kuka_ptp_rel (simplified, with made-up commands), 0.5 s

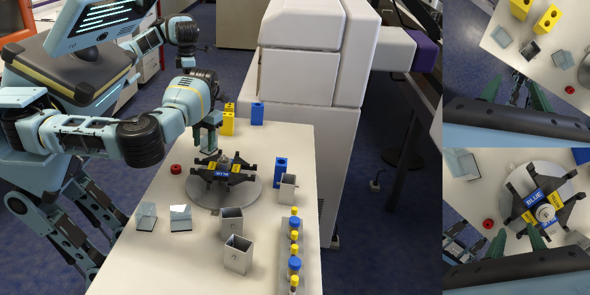R joints 122 14 -84 95 95 -97 16, 467 -8 139, 0 -1 -100, 91 -41 1, 43. L joints 149 77 -98 135 112 -100 81, 330 321 194, 0 0 -100, 36 -93 0, 59. Torso joints 401. Base. Camera 695 -970 727, -15 84 -52, 98 18 1

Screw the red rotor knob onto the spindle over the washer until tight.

R: PTP_REL {A1 -3.06, A2 -2.38, A3 -3.45, A4 13.95, A5 -2.95, A6 4.26, A7 -2.81}
R: GRIP(50.0)
L: PTP_REL {A1 0.45, A2 -0.11, A3 0.35, A4 -0.16, A5 0.45, A6 -0.35, A7 0.08}
SET_torso({t1 -2.8})
